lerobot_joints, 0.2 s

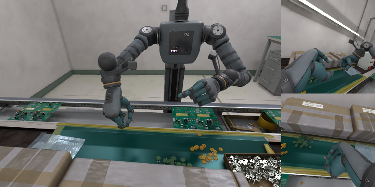R joints 58 31 -28 70 51 -91 40, 567 -212 104, -21 44 -87, 90 -26 -34, 0, tips 18 37 106, 20 53 107, 7 45 63, -10 42 56, -22 41 51. L joints 36 29 -37 103 64 -26 36, 519 -34 188, 13 -90 -41, -89 7 -45, 16, tips 15 -25 124, 15 -69 125, 6 -43 74, -10 -41 66, -22 -39 59. Torso joints 649. Camera 963 -113 447, -86 -12 -49, -12 99 -4
{"right_j1.pos": 58.4, "right_j2.pos": 31.5, "right_j3.pos": -27.5, "right_j4.pos": 69.8, "right_j5.pos": 51.3, "right_j6.pos": -91.2, "right_j7.pos": 40.3, "right_grip.pos": 0, "right_thumb_x.pos": 18.2, "right_thumb_y.pos": 37.5, "right_thumb_z.pos": 105.8, "right_index_x.pos": 19.6, "right_index_y.pos": 53.4, "right_index_z.pos": 107.0, "right_middle_x.pos": 6.6, "right_middle_y.pos": 45.3, "right_middle_z.pos": 62.7, "right_ring_x.pos": -9.8, "right_ring_y.pos": 42.2, "right_ring_z.pos": 55.9, "right_little_x.pos": -21.8, "right_little_y.pos": 41.4, "right_little_z.pos": 50.9, "left_j1.pos": 35.6, "left_j2.pos": 29.4, "left_j3.pos": -37.2, "left_j4.pos": 102.7, "left_j5.pos": 64.1, "left_j6.pos": -26.4, "left_j7.pos": 35.7, "left_grip.pos": 17, "left_thumb_x.pos": 15.2, "left_thumb_y.pos": -24.7, "left_thumb_z.pos": 123.8, "left_index_x.pos": 15.4, "left_index_y.pos": -69.0, "left_index_z.pos": 124.8, "left_middle_x.pos": 6.2, "left_middle_y.pos": -43.4, "left_middle_z.pos": 74.2, "left_ring_x.pos": -10.1, "left_ring_y.pos": -40.6, "left_ring_z.pos": 65.6, "left_little_x.pos": -21.6, "left_little_y.pos": -39.3, "left_little_z.pos": 59.2, "t1.pos": 648.7}

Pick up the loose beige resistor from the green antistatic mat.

{"right_j1.pos": 57.7, "right_j2.pos": 30.8, "right_j3.pos": -25.0, "right_j4.pos": 70.1, "right_j5.pos": 56.0, "right_j6.pos": -92.6, "right_j7.pos": 38.7, "right_grip.pos": 0, "right_thumb_x.pos": 18.5, "right_thumb_y.pos": 40.6, "right_thumb_z.pos": 104.4, "right_index_x.pos": 19.5, "right_index_y.pos": 50.7, "right_index_z.pos": 105.7, "right_middle_x.pos": 6.6, "right_middle_y.pos": 45.4, "right_middle_z.pos": 62.6, "right_ring_x.pos": -9.9, "right_ring_y.pos": 41.6, "right_ring_z.pos": 56.1, "right_little_x.pos": -21.3, "right_little_y.pos": 41.0, "right_little_z.pos": 51.5, "left_j1.pos": 45.6, "left_j2.pos": 23.5, "left_j3.pos": -44.3, "left_j4.pos": 92.3, "left_j5.pos": 69.2, "left_j6.pos": -29.0, "left_j7.pos": 26.4, "left_grip.pos": 19, "left_thumb_x.pos": 15.2, "left_thumb_y.pos": -23.6, "left_thumb_z.pos": 123.9, "left_index_x.pos": 15.3, "left_index_y.pos": -70.1, "left_index_z.pos": 124.8, "left_middle_x.pos": 6.2, "left_middle_y.pos": -43.5, "left_middle_z.pos": 74.7, "left_ring_x.pos": -10.2, "left_ring_y.pos": -40.7, "left_ring_z.pos": 65.6, "left_little_x.pos": -21.5, "left_little_y.pos": -39.2, "left_little_z.pos": 59.1, "t1.pos": 648.7}
